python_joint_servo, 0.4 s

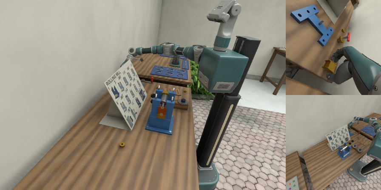R joints 73 66 -84 51 127 -65 -103, 574 -504 793, 23 -15 -96, 35 94 -6, 44, tips 15 18 124, 23 76 125, 6 77 125, -10 40 66, -22 39 59. Torso joints 605. Base. Camera 564 845 1362, -11 -86 -49, -99 8 8
arm.servo_j([1.272, 1.156, -1.473, 0.885, 2.220, -1.136, -1.803])
arm.gripper.move(0.044)
arm.move_thumb(0.015, 0.018, 0.124)
arm.move_index(0.023, 0.076, 0.125)
arm.move_middle(0.006, 0.077, 0.125)
arm.move_ring(-0.010, 0.040, 0.066)
arm.move_little(-0.022, 0.039, 0.059)
torso.move(0.605)
base.move(0.000, 0.000, 0.000)

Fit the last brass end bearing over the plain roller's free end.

arm.servo_j([1.260, 1.152, -1.470, 0.880, 2.225, -1.129, -1.811])
arm.gripper.move(0.042)
arm.move_thumb(0.015, 0.020, 0.124)
arm.move_index(0.023, 0.074, 0.125)
arm.move_middle(0.006, 0.075, 0.125)
arm.move_little(-0.021, 0.039, 0.059)
